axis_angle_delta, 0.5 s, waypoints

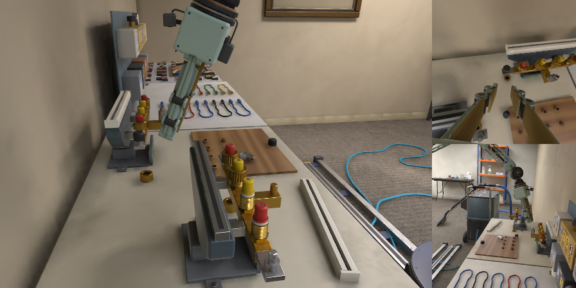R 1111 12 154, 36 -11 -93, -28 -96 1, 41. Base. Camera 1117 659 379, -15 -91 -39, -99 16 1

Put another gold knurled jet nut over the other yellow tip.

position: 4.7 -3.1 -9.0; rotation: -0.01 -0.23 0.97 9.4
base: 0.0 0.0 0.0
